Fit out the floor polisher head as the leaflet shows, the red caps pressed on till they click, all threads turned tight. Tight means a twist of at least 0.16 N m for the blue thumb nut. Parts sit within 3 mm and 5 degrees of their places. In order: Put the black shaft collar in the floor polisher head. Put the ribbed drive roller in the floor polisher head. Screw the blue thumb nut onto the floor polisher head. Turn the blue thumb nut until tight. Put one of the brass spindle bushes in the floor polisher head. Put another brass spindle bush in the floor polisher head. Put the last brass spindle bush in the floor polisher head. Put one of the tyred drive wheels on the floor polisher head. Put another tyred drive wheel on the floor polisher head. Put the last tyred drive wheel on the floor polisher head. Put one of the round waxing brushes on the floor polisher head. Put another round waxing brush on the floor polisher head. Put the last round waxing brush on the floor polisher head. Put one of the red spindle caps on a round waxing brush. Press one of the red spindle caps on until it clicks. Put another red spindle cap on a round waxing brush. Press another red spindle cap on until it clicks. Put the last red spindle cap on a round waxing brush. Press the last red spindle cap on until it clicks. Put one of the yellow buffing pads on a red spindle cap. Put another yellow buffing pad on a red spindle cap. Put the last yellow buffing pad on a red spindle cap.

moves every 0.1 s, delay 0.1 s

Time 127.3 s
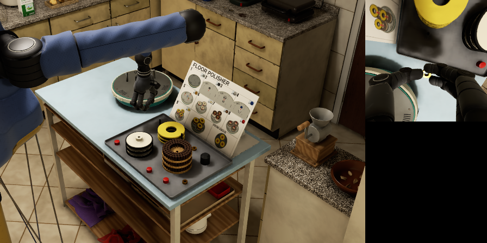C535 R457819732500600500441500420006t500483659i515504658m485517661e504680649

R480475547500501500500
R479480548500502500500
R479482548
R478484549501501499500e472496540
R478485550501502499500e470497540
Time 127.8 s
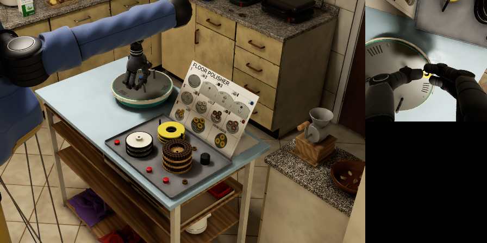C535 R447808758499600500438499422006t500483659i515504658m485517661e493675669

R478486550500502500500e468500540
R478488549500502500500e466502539
R479492547e466503536
R480495543501501499500
R483499537
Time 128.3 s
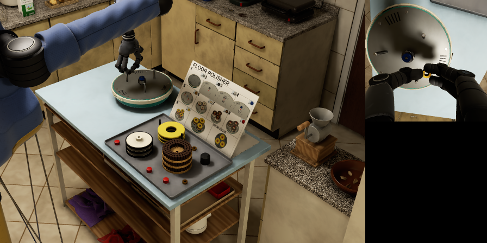C535 R435802785499600499436499424006t500483659i515504658m485517661e474673690

R486504529501501500500
R491508518
R495510509
R498509503
R498505501
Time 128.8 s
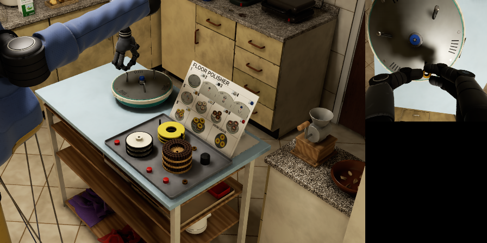C535 R431806796499600499435499424006t500483659i515504658m485517661e463678701

R498502500
R498501499t500504498m500492496
hold
hold
hold
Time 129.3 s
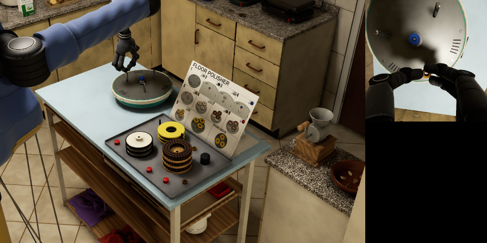C535 R430808796499600500435499424006t500482659i515504658m485517660e463679701

R499500499
R500503498501500499500
R499504498
R499503499
R498503500
R498504500
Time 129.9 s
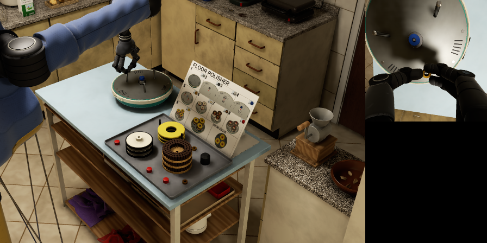C535 R431810796500600501435501424006t500482659i515504658m485517660e463680701

R498507499
R499510499
R499512499
R499512499
R499511499
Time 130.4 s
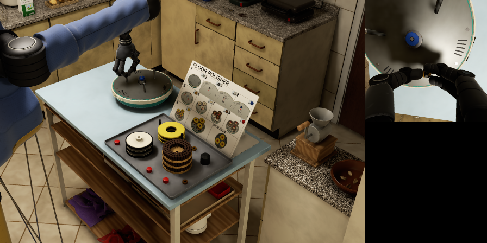C535 R431816796500600501435500424006t500482659i515504658m485517660e462684702

R499511499
R499512500
R499512500
R499508499
R499503499
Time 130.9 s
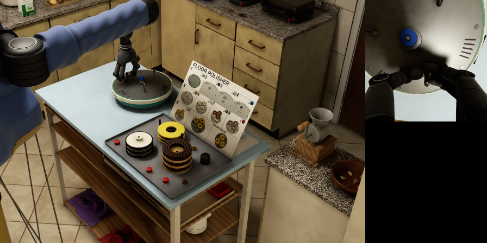C535 R431823796500600500435500424006t500482659i515504658m485517660e461689702

R499501499
hold
hold
hold
hold
hold
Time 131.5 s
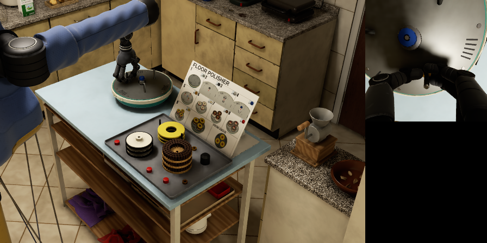C535 R431824796500600501435501424006t500482659i515504658m485517660e461690702

R499500499
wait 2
R499499499t500502499m500496498
Rt500501500m500499500
R499498499t500498500i500502500m500502500
R499497499t500497500i500503500m500503500
Rt500495500i500505500m500505500
R499495499t500494500i500515501m500507500e496497504
R499491499t500496500i500515502m500503500e497494503
R499486499e500494501
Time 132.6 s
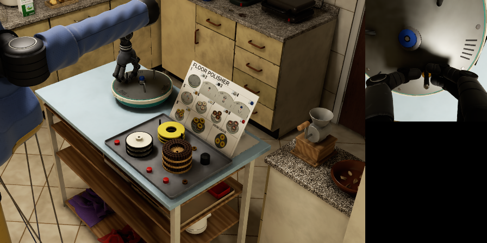C535 R431823796500600501435500424017t500477659i515511658m485522660e461688702

R500480496
R504471493500501500500
R509471486499506500500t500501500
R513476479499511500500
R517481474500515500500
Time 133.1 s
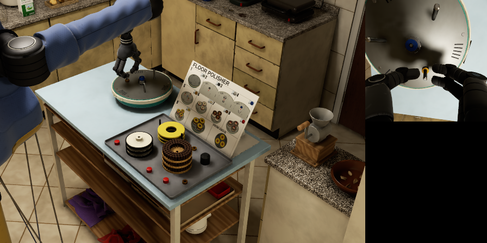C535 R433812793500600501432501427024t500475659i515522660m485523660e466681698

R520487470500517500500
R522492468499518500500
R521495468499518501500e524502474
R521498469499518501500e524503473
R521500468499519500500e524505472
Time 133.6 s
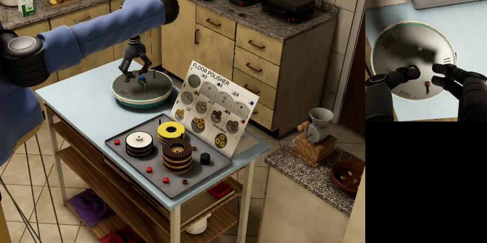C535 R445806777500600501412501452024t500476659i515522660m485523660e482679683

R521502468499519500500
R521504468500518500500
R522504468500518500500
R522503467499518500500
R521503468499518500500
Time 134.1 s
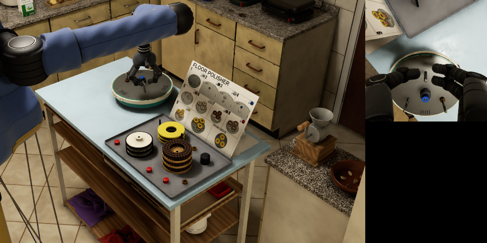C535 R458808760500600501401500485024t500476659i515522660m485523660e495682666

R521504469500519500500e517506469
R522504468500519500500e517505468
R521503468500518500500
R521503469500518500500
R521505468499518500500
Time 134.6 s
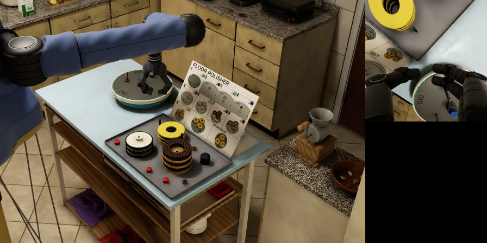C535 R471810743500600501402500520024t500476659i515522660m485523660e505684648

R522503468499518500500
R521504468500518500500e512505468
R521504468500518500500e511504468
R521503468500518500500e510505468
R522502469500519500500e509505467
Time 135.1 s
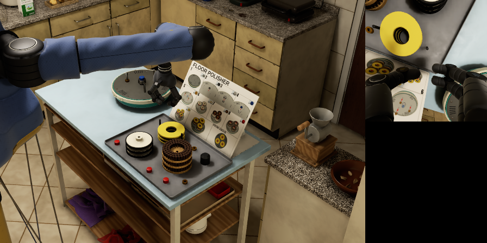C535 R483814725500600501415500552024t500476659i515522660m485523660e512687629

R522504468500519500500e507506467
R522504468499518500500e506505468
R522504468500518500500
R521507467500518500500
R521504468500518500500
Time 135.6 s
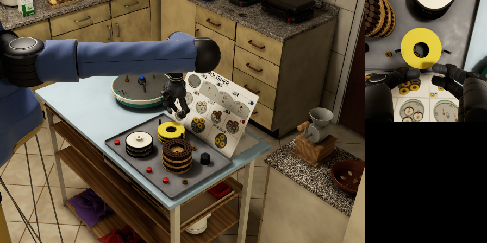C535 R496816708500600500438500579024t500476659i515522660m485523660e516689610

R521506469500519500500
R521507469500519500500
R520509469499518500500e501503474
R520511470500517500500e500504474
R519514473500515499500e499506477
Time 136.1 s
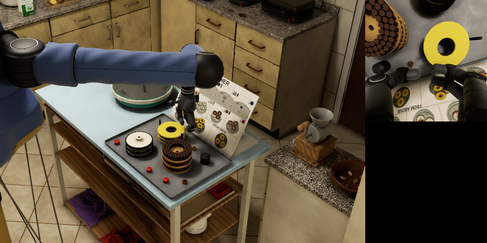C535 R508821691500600500469500595024t500476659i515522660m485523660e518691593

R517518475500512499500
R510524483500507500500
R504526492
R501521498
R499516499
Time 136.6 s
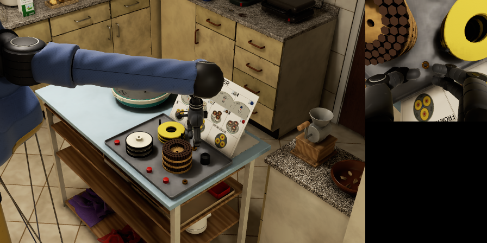C535 R516833680500600500487500599024t500476659i515522660m485523660e517696585

R498509499
R498505499
hold
R499500500
hold
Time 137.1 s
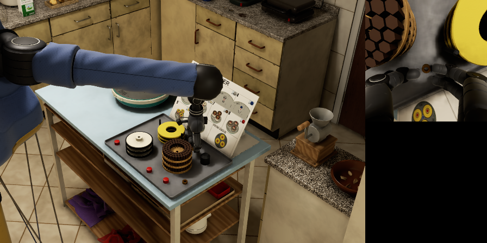C535 R517839680500600500487500599024t500476659i515522660m485523660e517698586

hold
R498498499
hold
hold
hold
hold
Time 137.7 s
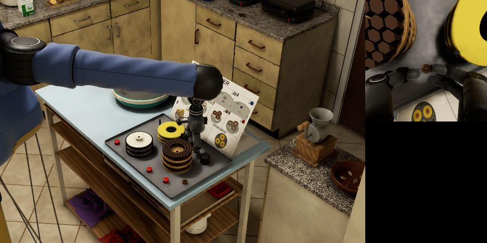C535 R516839680500600500487500599024t500476659i515522660m485523660e517698586

R498497501
hold
R499498500
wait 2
R498499499
R497502499
R497503498
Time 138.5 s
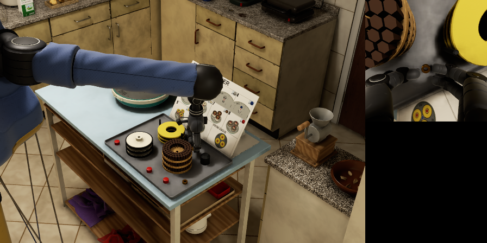C535 R516839680500600500487500599024t500476659i515522660m485523660e517698586

R498503498
R498503499
R497503499
hold
hold
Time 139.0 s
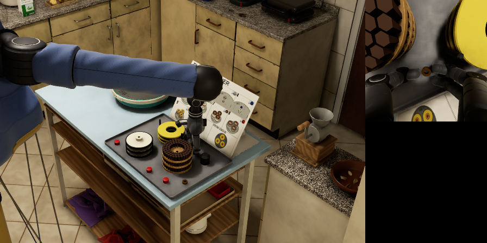C535 R516841680500600500487500599024t500476659i515522660m485523660e517700587

hold
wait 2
R499499500t500505500i500495501m500495500
hold
Rt500505500i500495500m500495500
Rt500503500i500494500m500495500
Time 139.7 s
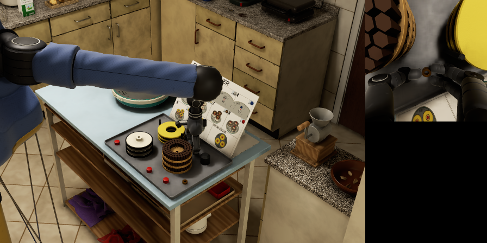C535 R516842680500600500487500599015t500480659i515518661m485519660e517700587

Rt500503500i500494500m500495500
Rt500503500i500494500m500495500
Rt500501500i500494500m500499500
Rt500500499i500499499m500498499
Rt500502498i500498498m500497498
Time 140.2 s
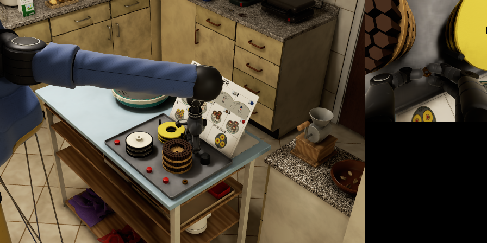C535 R516841680500600500487500599008t500483659i515511661m485515661e517700587

Rt500503498
Rt500504498i500498499m500496498
hold
R499497499
R499493499
R498486500
R498477501
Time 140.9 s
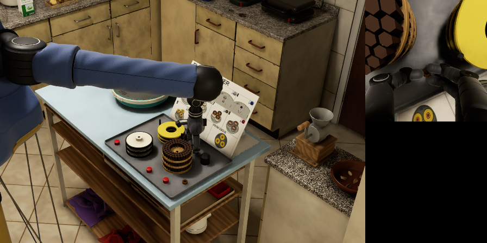C535 R516840679500600500487500599007t500483659i515511660m485515661e517699586

R498469503
R494466513500499500500
R488466524499497500500t500505498i500498499m500495497e502489520
R484470537499494500500m500494497
R481476546499491500500t500505497
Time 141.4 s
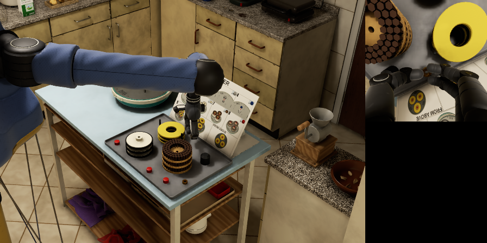C535 R513824687500600501484499599007t500483659i515510660m485515661e518694587

R479481550499489500500
R478485550499489500500
R478487550500490499500e494496551
R479489550500490499500
R478490551500490500500
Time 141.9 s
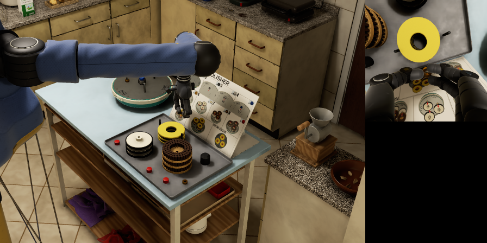C535 R502816714500600500465500594007t500483659i515510660m485515661e516692612

R478491551500490500500
R479490551501490499500e486498549
R479490550501490499500e484497549
R478491550501490500500e481489552
R478491550500490500500e477485554
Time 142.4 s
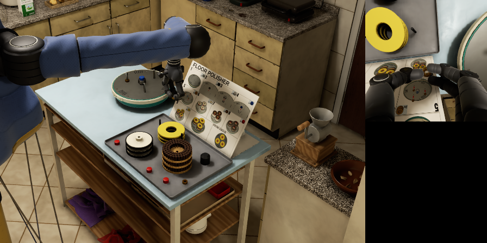C535 R490812742500600500448500585007t500483659i515510660m485515661e508690640

R478489551501490499500e476489551
R478491550501489499500e475496549
R479489550501489500500
R478491550500490500500m500493496
R478492550500490499500
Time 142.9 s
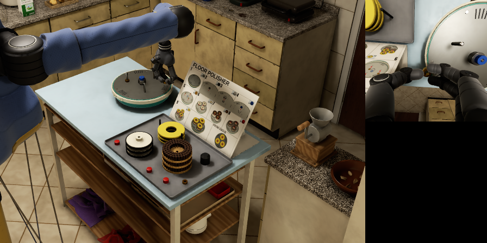C535 R479807770500600500432500573007t500483659i515510660m485515661e495684667

R478492551501490499500
R479493548501491499500
R481495543501492499500e461501542
R484497537501493499500
R487499530501494500500
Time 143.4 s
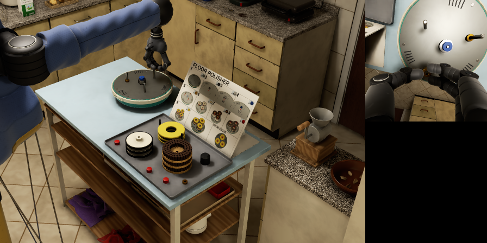C535 R468805796500600500420500560007t500483659i515510660m485515661e475684691

R490502520501496500500
R493505513
R496505507
R498504502
hold
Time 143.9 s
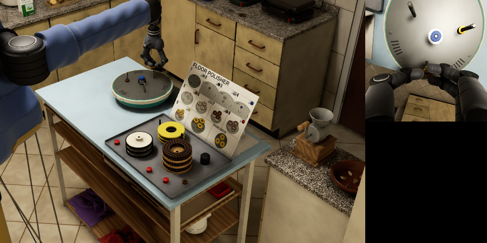C535 R465808805500600500418500557007t500483659i515510660m485515661e463687701

R498500499
hold
Rt500505498i500499500m500492495
hold
hold
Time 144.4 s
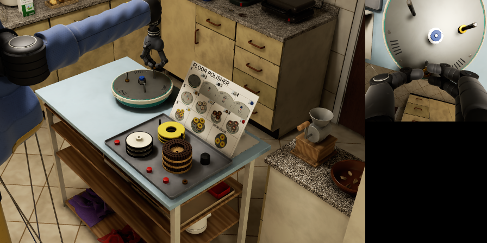C535 R465808805500600500418500557007t500483659i515510660m485515661e463687701

hold
hold
R498499498
hold
hold
R499498499
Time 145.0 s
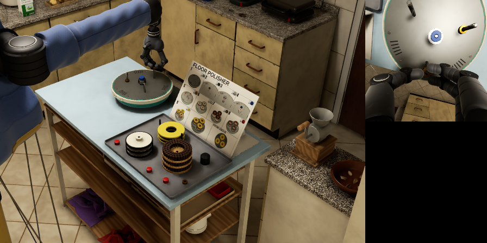C535 R465808805500600500418500557007t500483659i515510660m485515661e464687700

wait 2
R497499498
R496499497499500500500
R497499497
R498500498
R498502499
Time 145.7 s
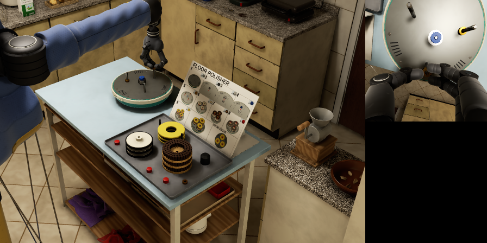C535 R464809804500600500418500557007t500483659i515510660m485515661e464687701

R498503499
R498503499
R499503499
R498506499
R498510499
